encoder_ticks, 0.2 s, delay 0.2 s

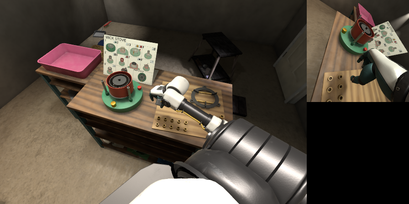R joints -10 40 116 33 -62 9, 412 -367 160, 3 -3 -100, 99 14 2, 34, tips 15 13 125, 15 80 126, 6 44 74, -10 40 66, -21 39 59. Torso joints 459. Base. Head -39 52. Camera 47 -53 775, 49 -38 -78, -62 -78 0
1933,2507,3364,2420,1342,2152,34,15,13,125,15,80,126,6,44,74,-10,40,66,-21,39,59,459,0,0,2048,1609,2635

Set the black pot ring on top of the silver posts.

1935,2506,3364,2419,1340,2151,34,15,13,125,15,80,126,6,43,74,-10,40,66,-21,39,59,459,-18,-22,2081,1610,2635
